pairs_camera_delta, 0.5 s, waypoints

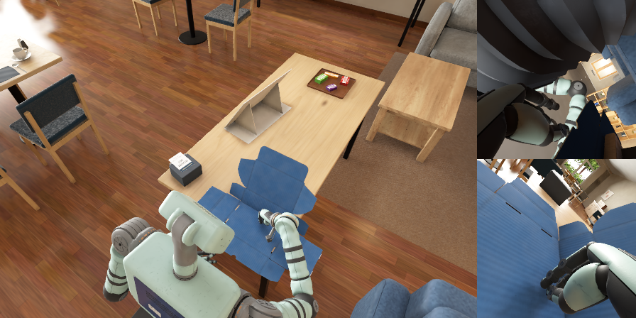R 108 279 1303, -8 54 84, -54 -74 42, 0, tips 11 38 101, 21 41 105, 3 41 105. L -109 409 1259, 98 -10 15, -18 -40 90, 9, tips 14 -39 104, 17 -81 107, 3 -41 105. Base. Camera 1195, -1 -65 -76

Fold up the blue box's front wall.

R: thumb thumb_x=-3 thumb_y=-1 thumb_z=+1 index index_x=-1 index_y=-1 index_z=+0 middle middle_x=+0 middle_y=+0 middle_z=+0 | L: rotation rx=+0.0 ry=-0.1 rz=+0.0 grip=-9 thumb thumb_x=+1 thumb_y=-11 thumb_z=-5 index index_x=+0 index_y=+6 index_z=+1 middle middle_x=+0 middle_y=+4 middle_z=-2 | base forward=+0 left=+0 turn_left=+0.0
